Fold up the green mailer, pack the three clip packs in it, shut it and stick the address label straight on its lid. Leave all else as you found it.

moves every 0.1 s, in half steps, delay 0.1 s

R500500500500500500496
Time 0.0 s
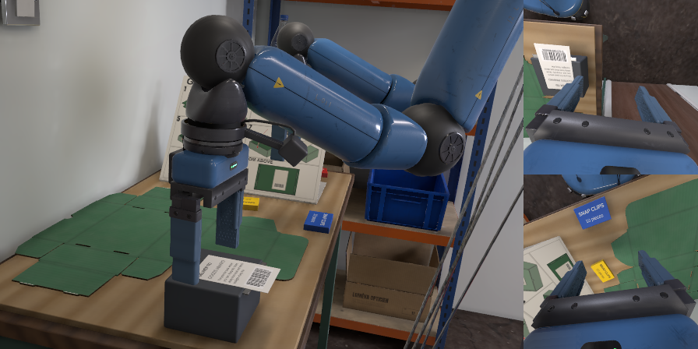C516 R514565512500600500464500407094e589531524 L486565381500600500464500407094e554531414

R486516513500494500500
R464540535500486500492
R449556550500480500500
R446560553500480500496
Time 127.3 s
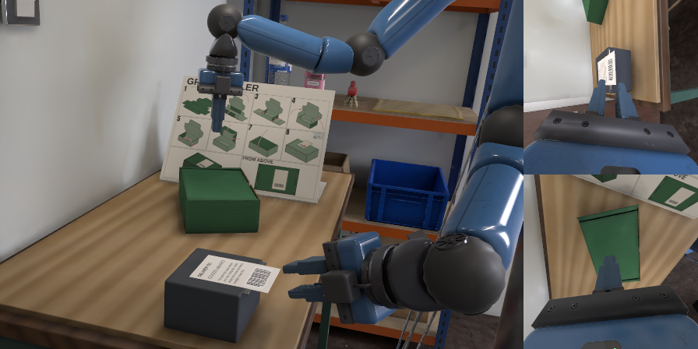C516 R476558530497600499598503521000e555511545 L513577398436542565529591470021e590531426

hold
L488528514501498498506
L477550527
L472538533
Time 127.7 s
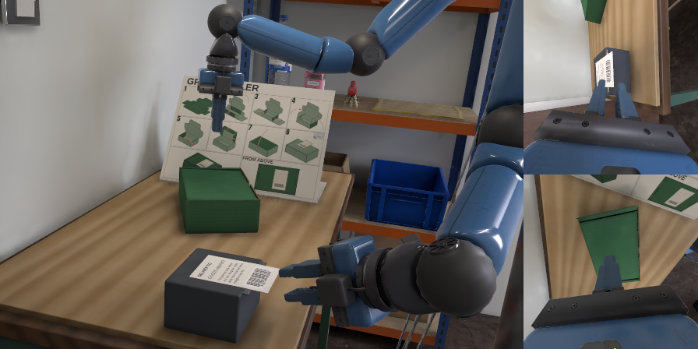C516 R476558530497600499598503521000e555511545 L511581400436542564530591471021e590531426

L471512530
L475500526
L481498519
L489498512
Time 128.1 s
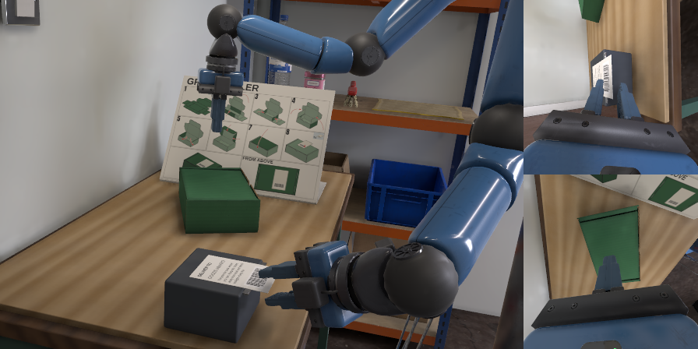C516 R475558530497600499598503521000e555511545 L505584406436542564530591471027e588531428

hold
hold
L503500499500500500473
hold
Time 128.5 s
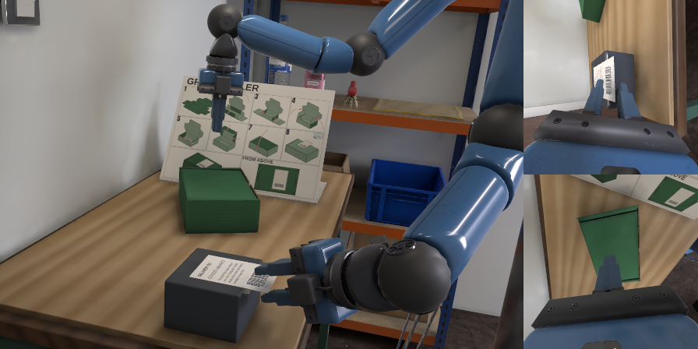C516 R476558530497600499598503521000e555511545 L504584407436542564530591471027e588531429

hold
hold
hold
hold
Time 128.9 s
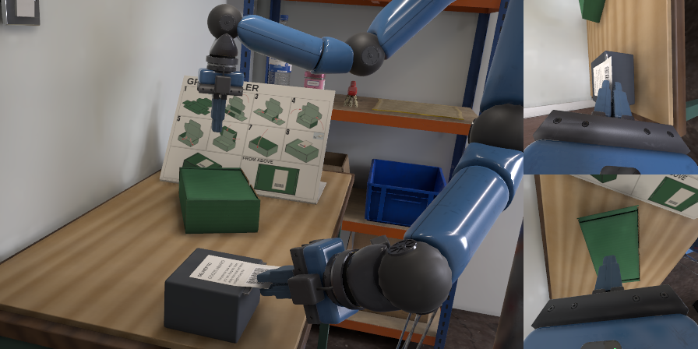C516 R476558530497600499598503521000e555511545 L504584407436542564530591471006e588531429

L500500500
L497486501
L493464501
L490446502
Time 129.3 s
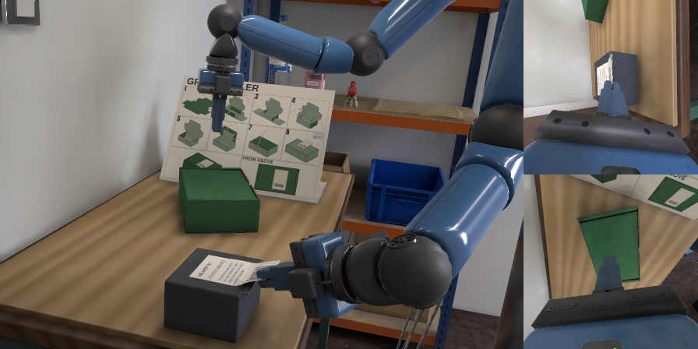C516 R475558530497600499598503521000e555511545 L504581408436542564531591471002e588531429

L487432503
L488428505
L489434503
L492460503
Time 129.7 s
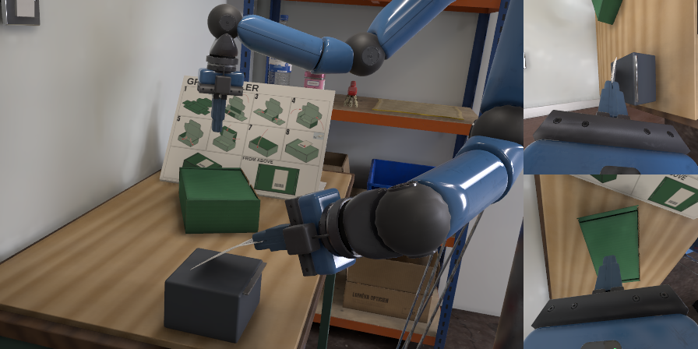C516 R476558530497600499598503521000e555511545 L501567408436543564531590470000e589532432

L497486501
hold
hold
hold
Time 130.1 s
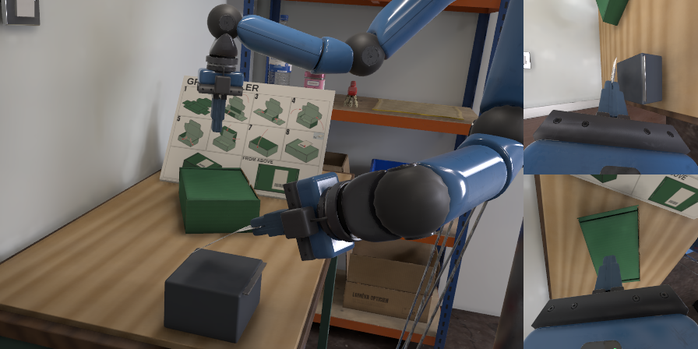C516 R475558530497600499598503521000e555511545 L501564408436542564531591471000e589532432

hold
hold
L502498501
hold
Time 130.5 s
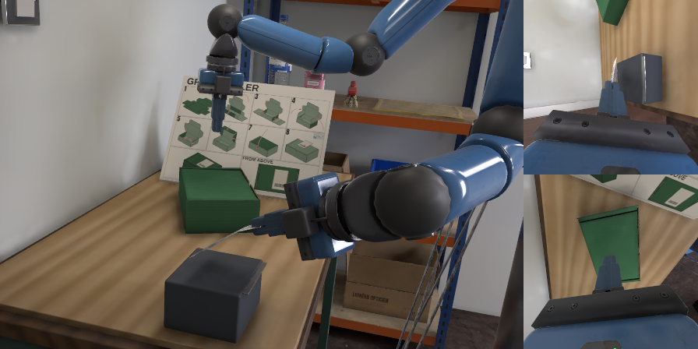C516 R476558530497600499598503521000e555511545 L501564408436542564530591471000e589532432

hold
hold
R500498500502498501530 L495492540500494500500
L489484582500490500500
R500498500 L486480601500488500500
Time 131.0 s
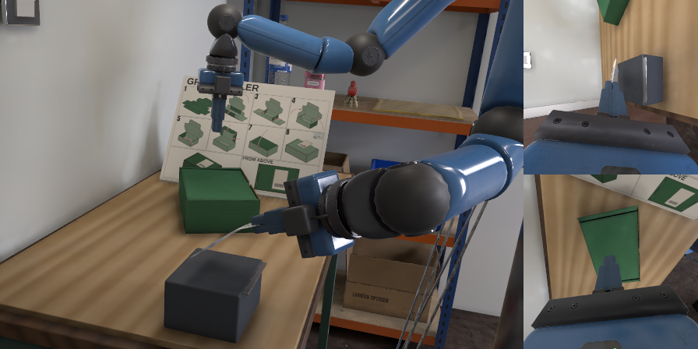C516 R475558530497600499598503522000e555511545 L500563411435542563531591471000e591533435

L487478599499488502500
L488480597499488502500
L486482596500488500500
L486486596502488501500
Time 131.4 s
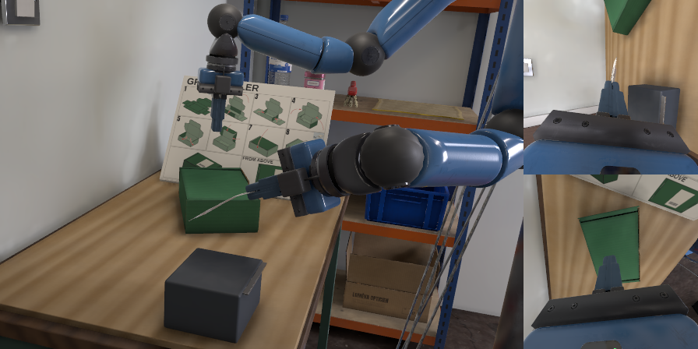C516 R475558530496600499597504522001e555511545 L497559434429543556533590473000e603535448

L487492595502488501500
L488496597500488500500
L487500599500488500500
L488504597500488500500
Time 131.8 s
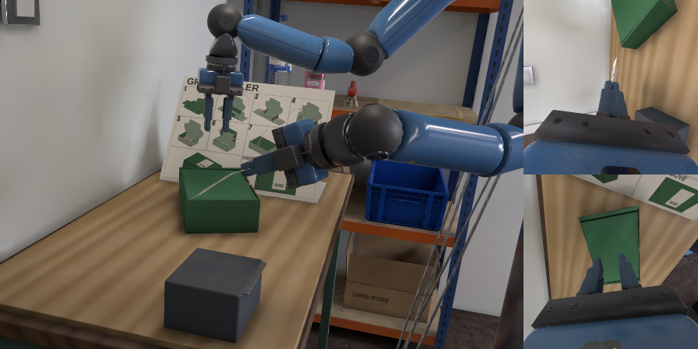C516 R475558530497600500597504522030e555511545 L495557455425543549536590477000e614535453

L486508596500486500500
L486512596500486500500
L485512598502488501500
L485512598500488500500
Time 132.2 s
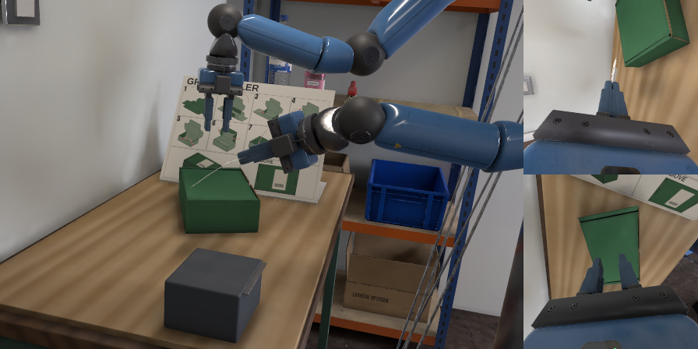C516 R475558530496600499597504522030e555511545 L492558476420543541539590480000e619534449

L485510598500488500500
L487512599500488500500
L487512599500488500500
L488510597500488500500
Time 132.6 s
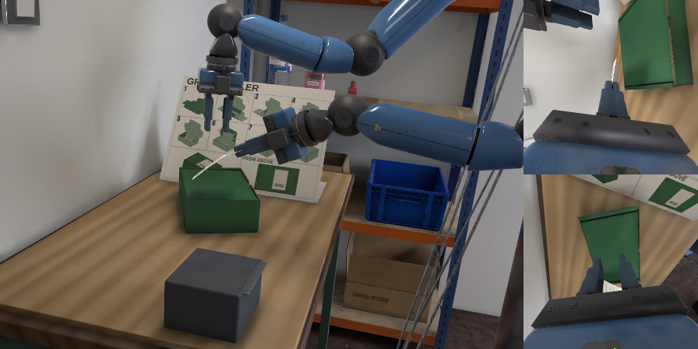C516 R475558530496600500597504522030e555511545 L489561498416543534540590484000e612535446

L487510595502488501500
L490516585502490501500
L494526569500492500500
L499542540
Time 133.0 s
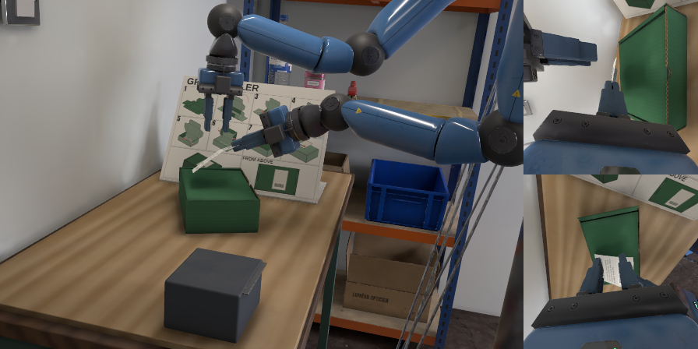C516 R475558530496600499597504522030e555511545 L487564519413542526540591488000e600535453

R503504499 L506554514
R503536499 L512554502
R501568498 L513548500
R500584500 L511544501
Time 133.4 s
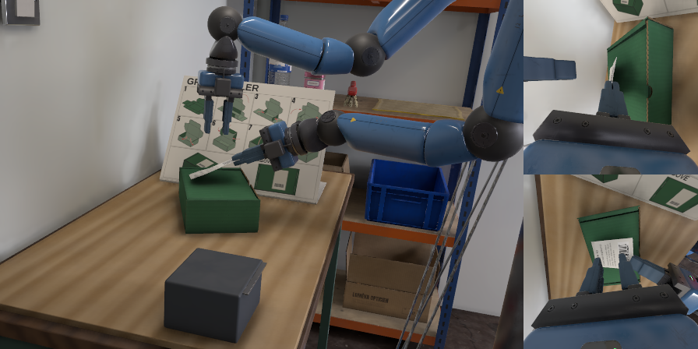C516 R475561530496600499597504522030e556511545 L488574524413542525541591488000e597535457

R499578502 L506536501
R501548503 L502520501
L502506501
hold
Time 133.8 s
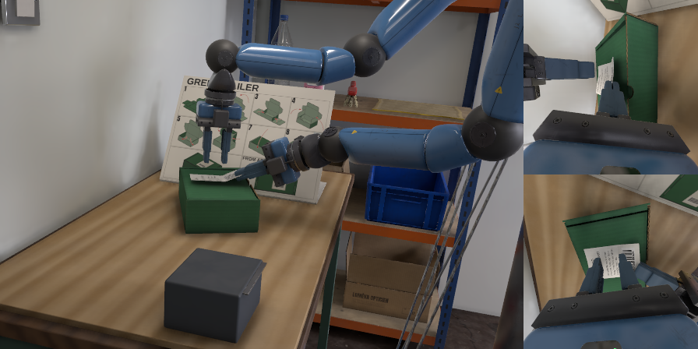C516 R475577530497600499597503522030e556512545 L489581524413542525541591488000e596534457

R501498498
R501502498 L500500500501498498500
R500516500501502498500 L500500500501494498500
R500532500 L499500502500492500500
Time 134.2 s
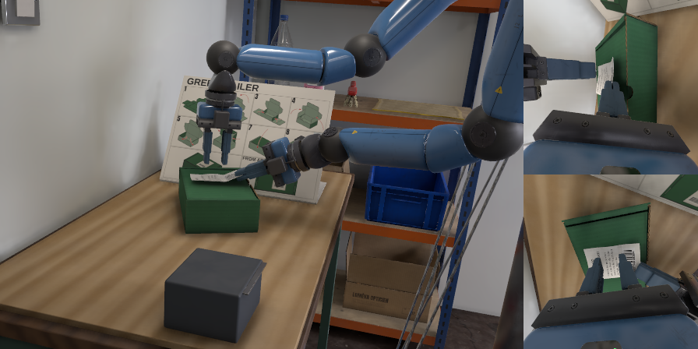C516 R476577530496600499597504522030e556512545 L489582524413542525541591488000e596534457

R500534500
R500528500 L500500500500498500500
R501522498
R501520498 L501502498500500500513
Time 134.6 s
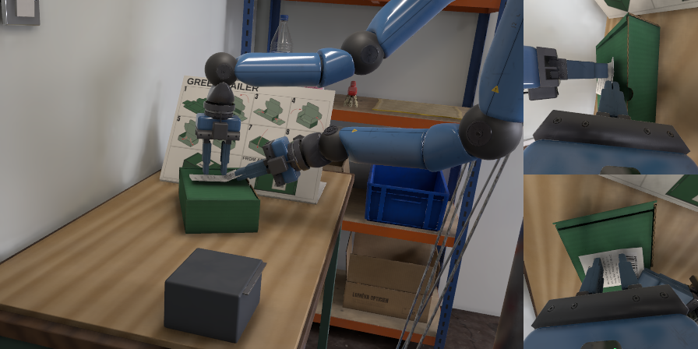C516 R476584530497600500598502521030e554510545 L489581525412542521541591491000e595534458

hold
L500500500
R500512500
L503498499
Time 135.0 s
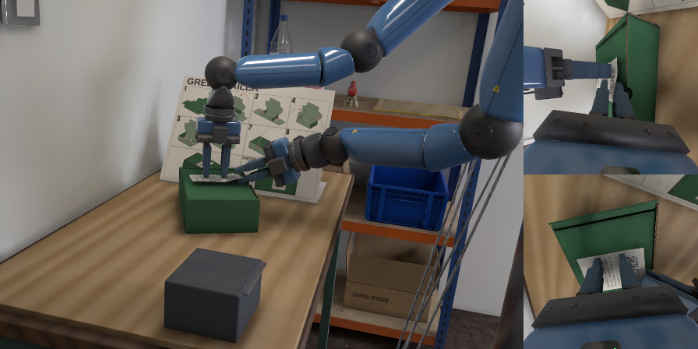C516 R476585530498600500598502521030e553509545 L489582525412542521541591491014e595534458

L513498496
L526496493500500500503
L533490492
R500508500 L540486492500500500510
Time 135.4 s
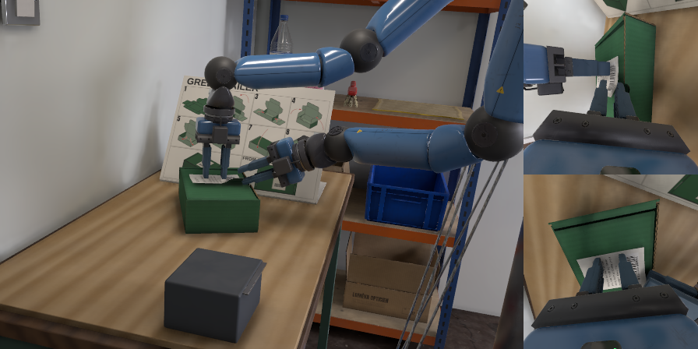C516 R476585530497600500598503521029e554509545 L492581524412542521541591491017e598535456

R502498501 L547476488
R503488495 L554466487500500500513
R509486462 L558458487
R516494434 L558456487
